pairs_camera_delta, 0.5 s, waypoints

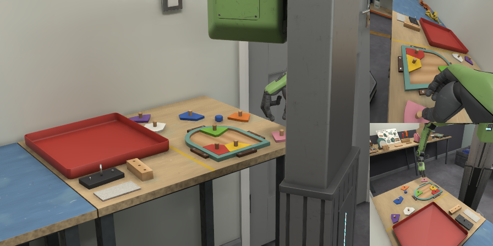R 292 -22 1926, 8 96 27, -99 6 8, 23, tips 15 28 125, 24 66 126, 7 66 125, -10 40 66. Base. Camera 727, -4 -94 -34

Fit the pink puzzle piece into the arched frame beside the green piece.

position x=+12 y=-3 z=+0 rotation rx=-1.2 ry=+0.0 rz=-0.2 grip=+1 thumb thumb_x=+0 thumb_y=-1 thumb_z=+0 index index_x=+0 index_y=+1 index_z=+0 middle middle_x=+0 middle_y=+0 middle_z=+0 ring ring_x=+0 ring_y=+0 ring_z=-1 | base forward=+0 left=+0 turn_left=+0.0
